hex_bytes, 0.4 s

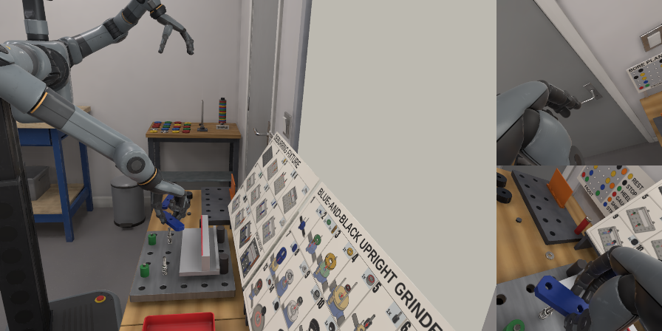R -203 469 891, 1 100 -1, 76 0 65, 22, tips 17 28 123, 25 67 124, 6 67 124, -13 42 57. L -281 28 1433, 0 100 0, -91 0 -42, 96, tips 17 13 122, 29 -106 123, 6 -107 125, -18 -107 121. Base. Camera 1412, 1 32 95, 100 -4 0

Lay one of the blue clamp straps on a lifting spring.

63A6B57F580C80A427ED3800800800800800800800800800800800800800800800800800800000800800800800800800800800800800800800800800800
